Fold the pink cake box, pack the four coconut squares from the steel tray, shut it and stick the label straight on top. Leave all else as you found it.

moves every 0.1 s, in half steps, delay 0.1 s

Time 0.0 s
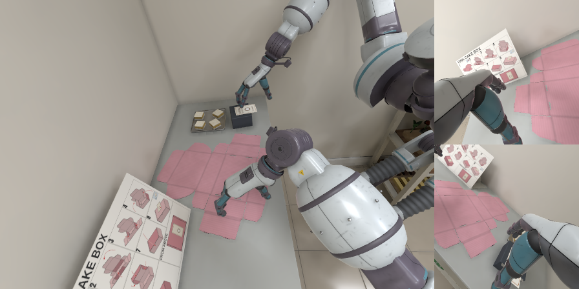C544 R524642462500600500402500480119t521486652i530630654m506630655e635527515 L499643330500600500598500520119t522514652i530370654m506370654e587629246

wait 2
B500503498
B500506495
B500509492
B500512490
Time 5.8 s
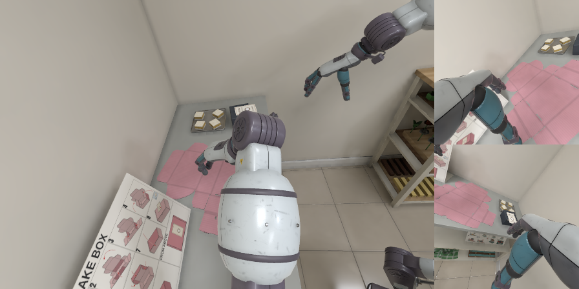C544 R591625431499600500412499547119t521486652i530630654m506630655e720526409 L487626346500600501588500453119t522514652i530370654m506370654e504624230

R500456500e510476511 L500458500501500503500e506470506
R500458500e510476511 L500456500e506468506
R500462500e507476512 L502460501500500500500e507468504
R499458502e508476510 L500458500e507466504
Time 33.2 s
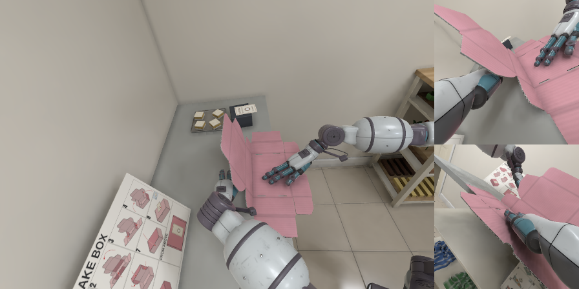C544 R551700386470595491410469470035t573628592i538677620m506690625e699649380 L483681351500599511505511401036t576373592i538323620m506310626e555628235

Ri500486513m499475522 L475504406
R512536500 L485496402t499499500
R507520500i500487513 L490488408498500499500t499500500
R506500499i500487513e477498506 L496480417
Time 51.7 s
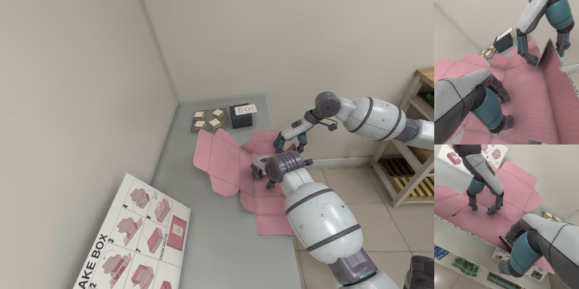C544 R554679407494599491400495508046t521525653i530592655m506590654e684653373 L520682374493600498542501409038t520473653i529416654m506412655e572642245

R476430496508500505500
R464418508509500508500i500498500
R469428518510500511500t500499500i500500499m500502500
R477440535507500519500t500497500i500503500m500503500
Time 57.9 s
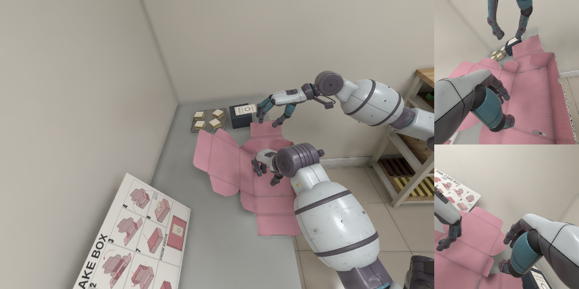C544 R532639418448586499415449508043t521527653i530590655m506590654e679649380 L522666367492600500551504414040t521472654i530412655m506412655e572643239

R499524476499486483500 L502478456506464502500t500502500
R501526477499488483500 L504480453506464502500
R499526476501488484500 L504478453506464502500
R498530477502488482500 L503480452507462500500
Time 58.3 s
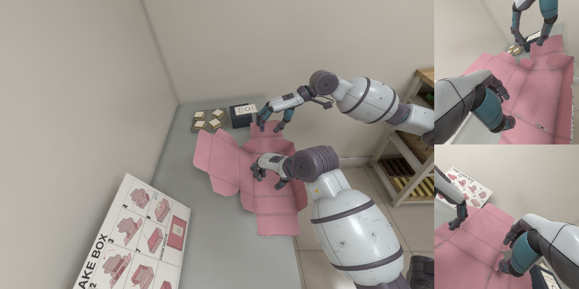C544 R532644412461592494408461499040t521528653i530588655m506588655e677646385 L522658356490599505572511432045t521475654i530409655m506409655e579647234

R497534479502488482500 L499482454507462500500
R495536482501488484500 L493488455504462500500
R495542482501488484500 L482498455503462499500e523512498
R492542483502488482500 L469510456504462498500
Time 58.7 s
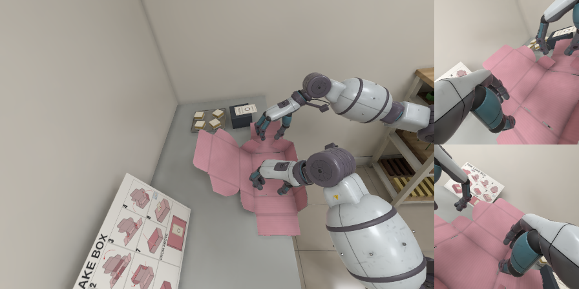C544 R532651408473596493404472490040t521528653i530588655m506588655e674644388 L521654346488599508588514456045t521475654i530409655m506409655e587652232

R491544485502490482500 L453522458503462495500
R489546484502490482500 L445534460503464492500
R491548485504488483500e469494499 L441544467501470491500e494496506
R491550485504488483500 L440552475498476492500e475488498
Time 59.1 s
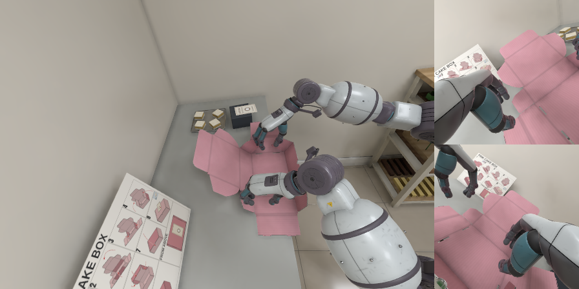C544 R530660404485599493403484482040t521528653i530588655m506588655e668641390 L513657338490599508597512479045t521475654i530409655m506409655e591653234

R488550485502490482500 L439558487498482492500e463482498
R490548486504490483500 L446562499499490490500e471486505
R494530491502494489500 L466542502e486492507
L489516502501498498500e496498502
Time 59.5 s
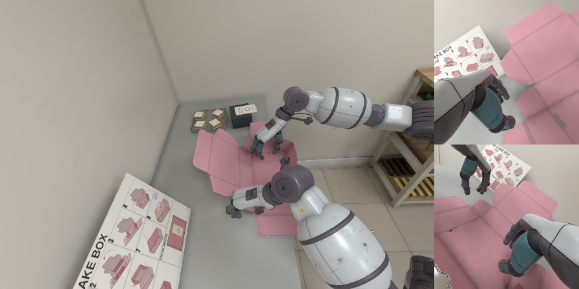C544 R529671401499600495404497473040t521528653i530588655m506588655e661640390 L499671335497600506600503493045t521475654i530409655m506409655e584650234

Le501500498
hold
hold
hold
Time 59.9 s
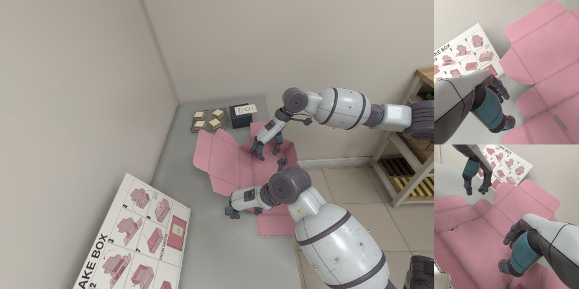C544 R529671401499600495404498473040t521528653i530588655m506588655e660639390 L499671335497600507600504493045t521475654i530409655m506409655e584650234

R500502500 L497502501
R501500498 L497500501
R501498498
L500502500
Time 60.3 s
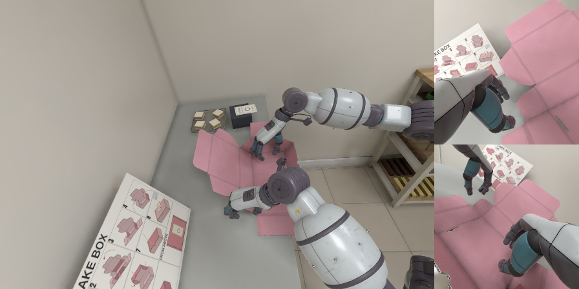C544 R529671401499600495404498473040t521528653i530588655m506588655e661639390 L498671336497600507600504493045t521475654i530409655m506409655e584650235

hold
hold
R499534497
R499564494500498500500
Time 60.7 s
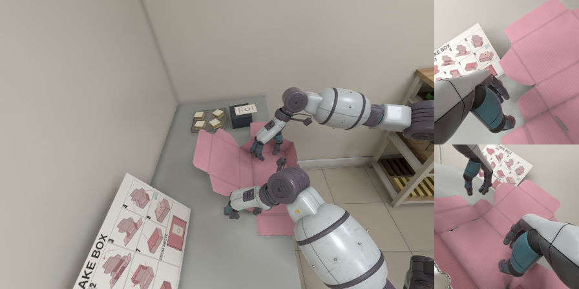C544 R528671401499600495404498473040t521528653i530588655m506588655e661639390 L498671336497600507600504493045t521475654i530409655m506409655e584650235

R499572494
R500556500 L499504502
R502534501 L496526507499500497500
Rm500501500 L499554513500500493500
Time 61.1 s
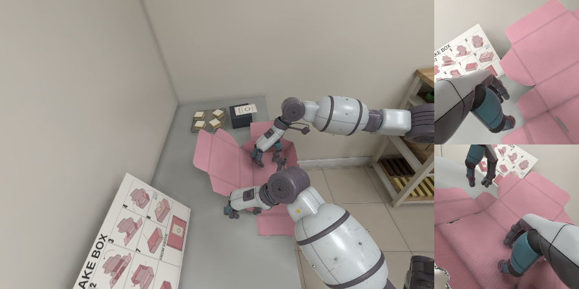C544 R528681400499600495404498472041t522527653i530588655m506588654e661641387 L498671336497600507600504493045t521475654i530409655m506409655e584650235

L510546525504502491500
Rt499499500 L523520534507502493500e498502503
Rt499503500i500497499m500499500 L537504528508500495500e491498485
Rt499507499i500495499m500498500 L541500517508500498500e503504481
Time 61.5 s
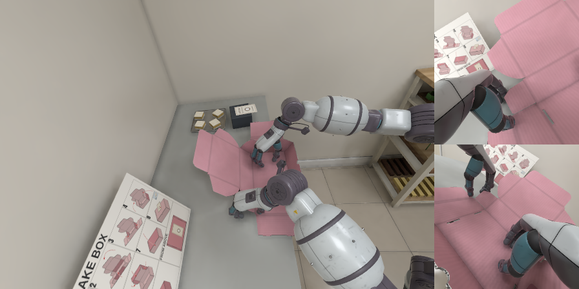C544 R528681400500600495404499472041t522527653i530588655m506588654e660641388 L501680340503600509600498492045t521475654i530409655m506409655e585650237

R503532499t500511499i500493499m500496500 L546498510510500499500e525514480
Rt500512498i500494499 L550498508512500500500e535518479
Rt500511499 L548498510513500501500i500501500
Rt500508499i500501500 L545498515517498504500
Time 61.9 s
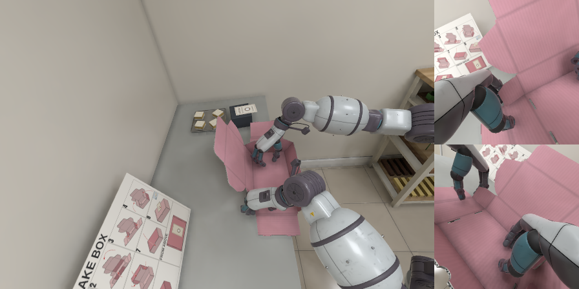C544 R529681401500600495404499472034t523529652i530580653m506587653e660641388 L514680342503598518600498493046t521475654i530408655m506409655e589653232

Rt499506500i500503501m500499501 L542496520520498506500
Rt499504500i500504501m500500501 L537496524523498505500i501502499
Rt499503500i500504501m500501501 L514488523518498505500i501503499
Rt499502500 L490480522514498504500
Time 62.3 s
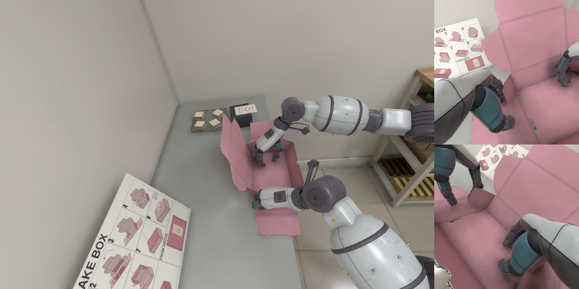C544 R528681401500600495404499472035t523529653i530583654m506586653e660641388 L522679346499595531600503494046t521475654i530408655m506409655e600657228

Rt499501500i500503500 L476474523512498503500
Rm500502501 L477478525509500504500i500501500e486496507
L487486539500500504500e456484517
Rt499501500 L495498556487498506500e433472533
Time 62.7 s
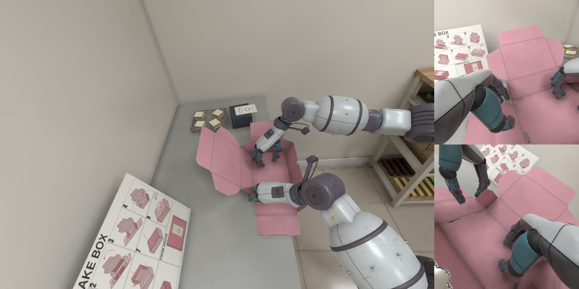C544 R528681401500600495404499472037t523528652i530586654m506585653e660641388 L519673352496592539600507496044t521475654i530411654m506409655e600657230

L491508566477498509500e439472561
Rt499502500 L487522565470498509500i500499501e462476580
Rt499504500i500499500m500502501 L478538557467498510500e472478584
Rt499506500i500497500m500501501 L472536546472498510500i500498501
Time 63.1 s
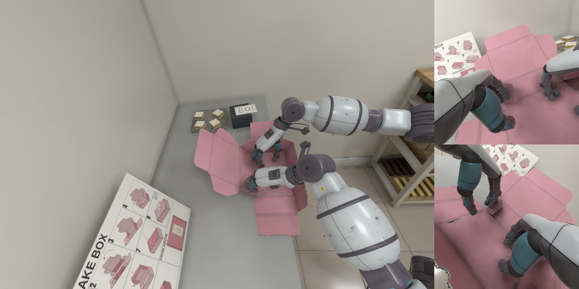C544 R528681401500600496404499473037t523528652i530587654m506585653e660641388 L517676364489597522599512496044t521475654i530411655m506409655e588652242

Rt499507500 L495502516491500506500i500498500
Rt499506500 L525456487512500503500
Rt499504500i500501500 L538438470521500501500
Rt499503500m499502501 L545440467518500502500e523516450
